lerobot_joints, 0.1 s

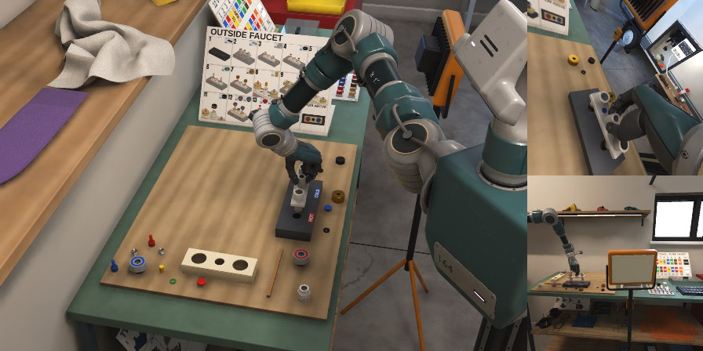R joints 58 112 -117 86 88 -67 154, -12 -656 124, -1 0 -100, -100 -3 1, 13, tips 15 31 124, 23 59 125, 6 60 125, -10 43 56, -22 42 51. Torso joints 903. Base. Camera 691 493 1152, -37 -71 -60, -89 46 0
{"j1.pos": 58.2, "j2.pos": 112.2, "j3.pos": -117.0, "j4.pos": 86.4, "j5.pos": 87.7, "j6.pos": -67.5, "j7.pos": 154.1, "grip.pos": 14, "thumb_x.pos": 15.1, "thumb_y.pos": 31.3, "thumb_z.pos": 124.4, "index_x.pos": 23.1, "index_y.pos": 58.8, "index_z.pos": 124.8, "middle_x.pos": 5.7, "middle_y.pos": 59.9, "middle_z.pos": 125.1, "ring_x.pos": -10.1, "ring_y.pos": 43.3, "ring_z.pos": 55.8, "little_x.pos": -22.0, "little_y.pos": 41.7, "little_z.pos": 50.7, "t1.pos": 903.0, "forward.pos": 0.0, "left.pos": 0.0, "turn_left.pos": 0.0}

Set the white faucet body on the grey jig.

{"j1.pos": 58.5, "j2.pos": 111.0, "j3.pos": -118.9, "j4.pos": 85.2, "j5.pos": 89.0, "j6.pos": -66.1, "j7.pos": 154.5, "grip.pos": 0, "thumb_x.pos": 15.4, "thumb_y.pos": 48.3, "thumb_z.pos": 119.3, "index_x.pos": 22.1, "index_y.pos": 52.9, "index_z.pos": 122.8, "middle_x.pos": 5.5, "middle_y.pos": 50.3, "middle_z.pos": 120.5, "ring_x.pos": -10.3, "ring_y.pos": 42.8, "ring_z.pos": 55.3, "little_x.pos": -21.6, "little_y.pos": 41.7, "little_z.pos": 50.7, "t1.pos": 903.1, "forward.pos": 0.1, "left.pos": 0.0, "turn_left.pos": 0.0}
